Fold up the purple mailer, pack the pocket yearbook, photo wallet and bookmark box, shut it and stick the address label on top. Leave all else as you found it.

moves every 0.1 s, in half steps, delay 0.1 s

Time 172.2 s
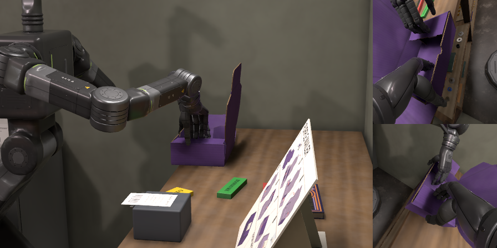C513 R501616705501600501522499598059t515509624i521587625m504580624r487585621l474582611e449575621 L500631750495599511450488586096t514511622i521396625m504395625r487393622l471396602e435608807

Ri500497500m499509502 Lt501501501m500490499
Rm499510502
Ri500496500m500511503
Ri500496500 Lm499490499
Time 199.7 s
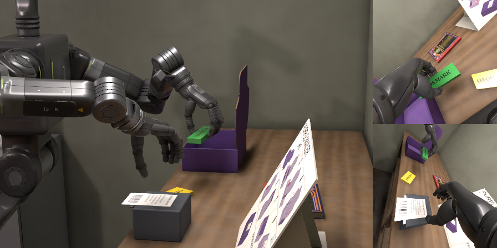C513 R481595565514598515564479574060t515509624i521584625m504584626r488585622l472587609e386545523 L508598654501600500408501538035t516479624i521429625m504430625r488430622l473433609e471587730

L465494613500496503500
L478500618
L489504621
L502508620500498500500
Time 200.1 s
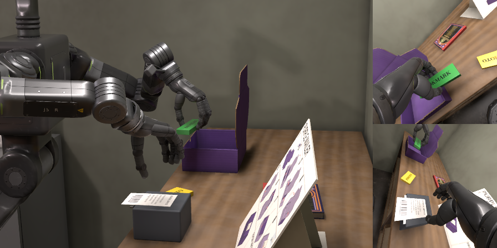C513 R481595565514598515564479574060t515509624i521584625m504584626r488585622l472587609e386545523 L501598676500600500407500537035t515479624i521430625m504429625r488430622l473433609e463588749

L510510619
L518514615500498500500
L526514613502498501500
L533516611
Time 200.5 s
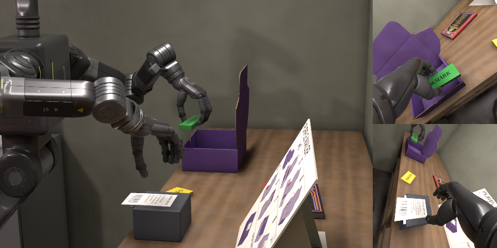C513 R481595565514598515564479574060t515509624i521584625m504584626r488585622l472587609e386545523 L504600698500600500406501535035t515479624i521430625m504429625r488430622l473433609e450587769

L538518611500496500500
L543520611
L548520607
L553520603500498500500
